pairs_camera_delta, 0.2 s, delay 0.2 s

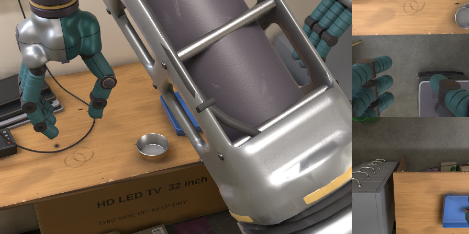R 424 -164 1207, -2 76 65, -95 19 -26, 202, tips 0 -119 232, 37 116 235, 0 116 235, -37 116 235. L -217 -15 1004, -3 76 65, 95 -18 25, 66, tips 0 50 238, 37 -44 240, 0 -44 240, -37 -44 240. Camera 957, 3 -76 -65

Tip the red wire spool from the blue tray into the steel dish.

R: position x=+0 y=+0 z=+1 rotation rx=+0.1 ry=+0.0 rz=+0.0 | L: position x=+50 y=-17 z=+45 rotation rx=+0.5 ry=+8.7 rz=+10.9 grip=-18 thumb thumb_x=+0 thumb_y=-13 thumb_z=-6 index index_x=+0 index_y=+7 index_z=-3 middle middle_x=+0 middle_y=+7 middle_z=-3 ring ring_x=+0 ring_y=+7 ring_z=-3
